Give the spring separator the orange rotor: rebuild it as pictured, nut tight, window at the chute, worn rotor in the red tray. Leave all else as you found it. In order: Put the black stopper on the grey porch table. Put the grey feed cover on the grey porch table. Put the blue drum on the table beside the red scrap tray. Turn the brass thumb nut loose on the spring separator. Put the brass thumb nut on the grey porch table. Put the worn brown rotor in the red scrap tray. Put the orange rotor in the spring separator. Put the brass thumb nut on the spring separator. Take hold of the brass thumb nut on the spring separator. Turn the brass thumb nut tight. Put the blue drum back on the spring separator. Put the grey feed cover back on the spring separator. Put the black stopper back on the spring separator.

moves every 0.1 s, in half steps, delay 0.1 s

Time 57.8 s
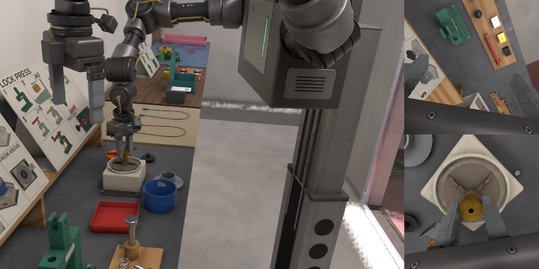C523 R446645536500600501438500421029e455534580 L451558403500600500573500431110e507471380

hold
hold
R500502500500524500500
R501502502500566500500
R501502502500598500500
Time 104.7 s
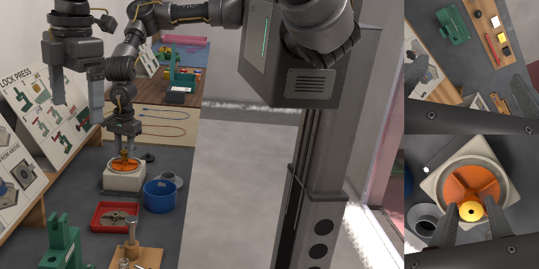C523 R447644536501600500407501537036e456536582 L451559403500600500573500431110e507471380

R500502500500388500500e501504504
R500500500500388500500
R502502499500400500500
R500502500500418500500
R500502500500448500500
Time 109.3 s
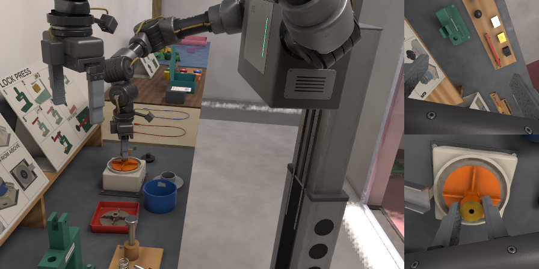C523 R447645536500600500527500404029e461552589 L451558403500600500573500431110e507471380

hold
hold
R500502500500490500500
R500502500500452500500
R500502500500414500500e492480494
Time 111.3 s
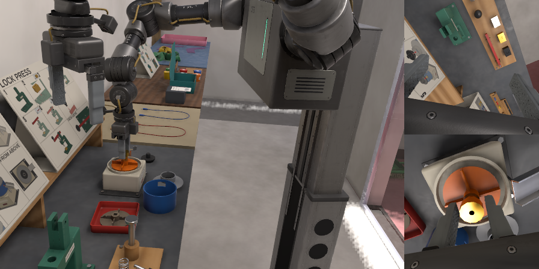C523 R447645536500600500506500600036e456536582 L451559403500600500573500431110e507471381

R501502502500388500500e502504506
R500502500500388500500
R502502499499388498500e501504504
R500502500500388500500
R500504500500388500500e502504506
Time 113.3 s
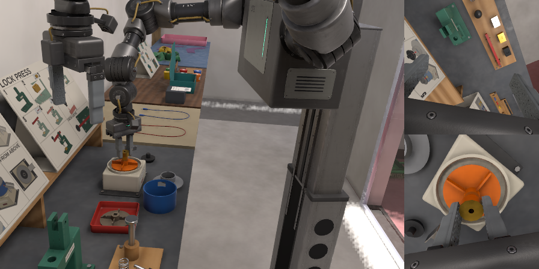C523 R446645536501600500431500428029e456534580 L451558403500600500573500431110e507471380

R500502500501586502504
R499502498501608502500
R499502498500612500500
R499502498500612500500
R499502498500612500500
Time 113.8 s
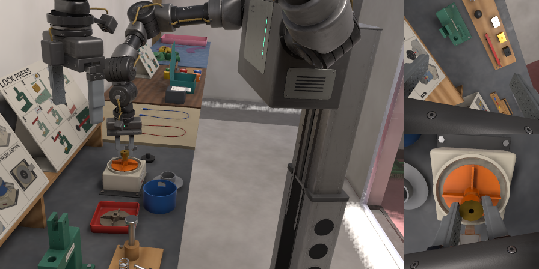C523 R447645536500600500401500488029e457539583 L451558403500600500573500431110e507471380

R499502498500612500500e506518511
R497502499500612500500
R497502499500612500500
R497502499500612500500
R497502499500612500500
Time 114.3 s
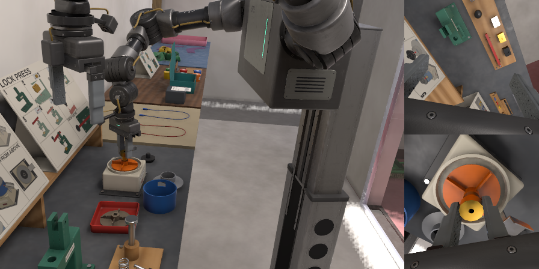C523 R447645536500600500433501575029e459545587 L451558403500600500573500431110e507471380

R496502499500614500500
R496502499500614500500
R496502499500612500500
R496502501500612500500e505514503
R496502501500612500500e500500500
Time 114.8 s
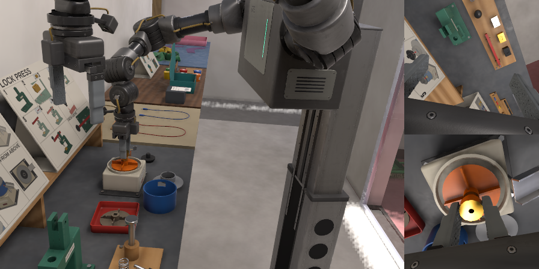C523 R447645536500600499523500597029e461551589 L451558403500600500573500431110e507471380

R496502501500612500500e497494499
R496502501502612499500
R497502503502614499500e499498498
R497502503500612500500
R497502503502612499500e497492497
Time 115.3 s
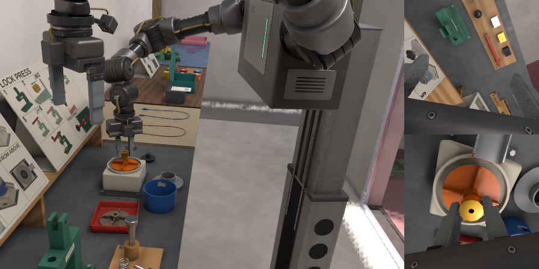C523 R447645535500600499593500536029e461552589 L451558402500600500573500431110e507471380

R499502503502614499500e497496499
R499502503500614500500e497494499
R499502503500612500500e497494499
R499502503502610499500
R501502502502608499500e497494499
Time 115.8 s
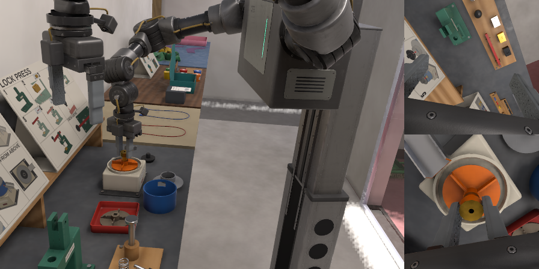C523 R447645535500600500583500444029e461551589 L451558402500600500573500431110e507471380

R501502502500592500500
R501502502500568500500
R501502502500538500500
hold
hold
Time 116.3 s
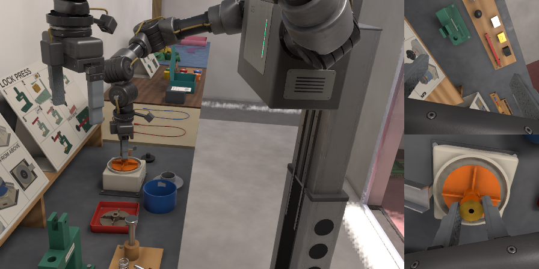C523 R446645536500600500528500404029e461552589 L451559402500600500573500431110e507471380

hold
R501502502500500500510
R501502502500500500507
hold
hold
R502502499500490500500
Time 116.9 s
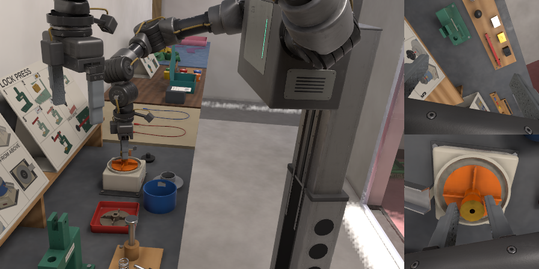C523 R446645536500600500527500404036e461552589 L451558403500600500573500431110e507471380

R501502497500452500500e494484494
R499500498500414500500
R500500500500392500500
R500502500500388500500
R500502500500388500500e491476490
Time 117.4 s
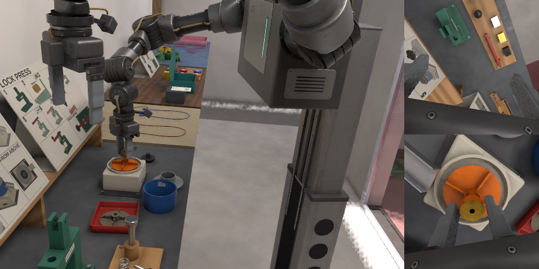C523 R447645536500600500576500435036e460549588 L451559402500600500573500431110e507471380

R500502500500388500500
R500502500500388500500
R500502500500388500500e490470488
R500500500500388500500
R500500500500388500500
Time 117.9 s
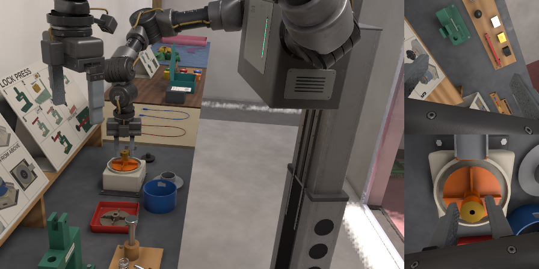C523 R446645536500600500597500525036e458543586 L451559403500600500573500431110e507471380

R500502500500388500500
R500502500500388500500
R501502502500388500500e492472482
R500502500500388500500e496478493
R500502500500388500500
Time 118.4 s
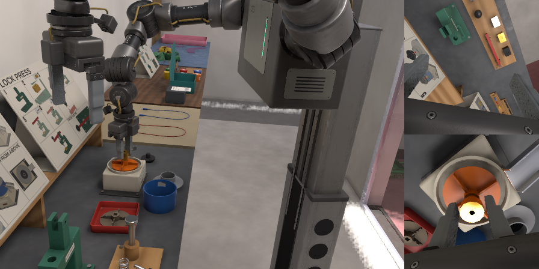C523 R446645536500600500534500594036e456537582 L451558403500600500573500431110e507471380

R502502499500388500500e501504502
R500500500500388500500
R501502502499388498500e502504506
R500502500500388500500
R502504499500388500500e501504504
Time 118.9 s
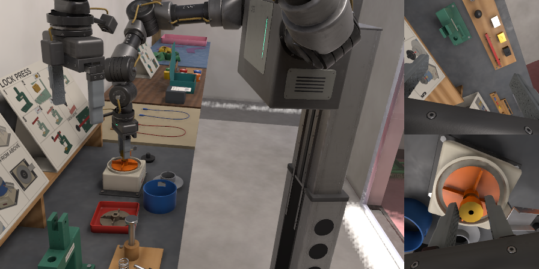C523 R446645536500600500442500582036e456536581 L451558403500600500573500431110e507471380

R500502500500388500500
R500502500499388498500e502502506
R500500500500388500500
R500502500500388500500e502504506
R500502500500388500500
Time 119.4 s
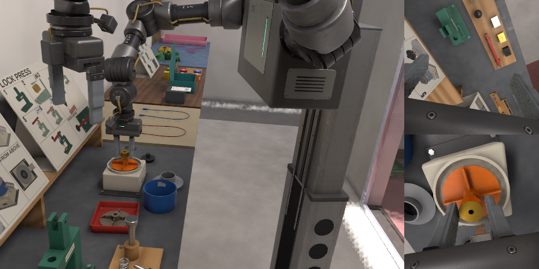C523 R447645536500600500400500498036e456536581 L451558403500600500573500431110e507471380

R500502500499394498500
R500500500500408500500
R500502500500432500500
R500502500500464500500
hold
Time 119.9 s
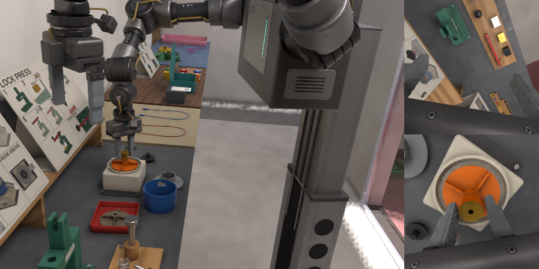C523 R446645536500600500429500430036e455534580 L451558402500600500573500431110e507471380

hold
R500502500500500500486
hold
hold
hold
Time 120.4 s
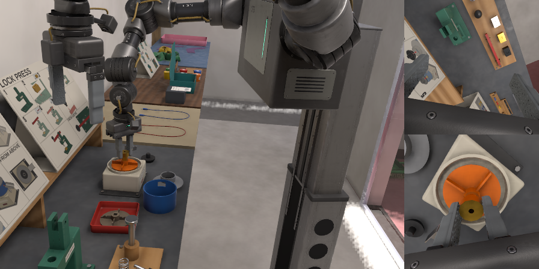C523 R446645536500600501431501428029e455533579 L451558403500600500573500431110e507471380

R500502500500510500500
R500502500498548501500
R500502500498586501504
R499502498500608500500
R499502498500612500500
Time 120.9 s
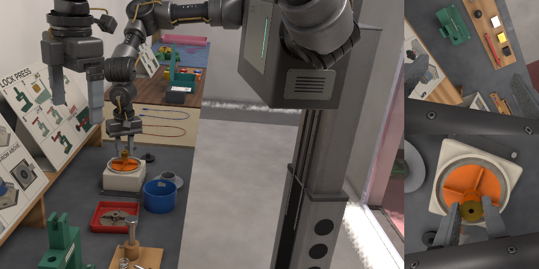C523 R447645536500600500408501460029e456536581 L451559403500600500573500431110e507471380

R499502498500612500500
R499502498500612500500
R499502498501612502500
R497502499501612502500
R497502499500612500500
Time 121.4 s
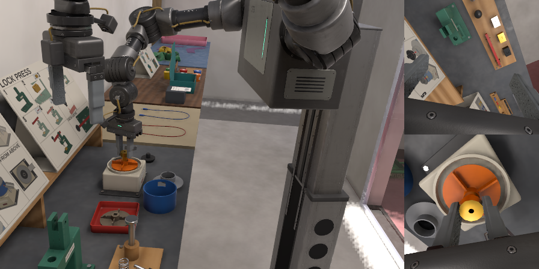C523 R447645536501600500415500553029e458542585 L451558403500600500573500431110e507471380

R497502499501612502500
R497502499501612502500e507518508
R496502499501612502500
R496502499501612502500
R496502499501612502500
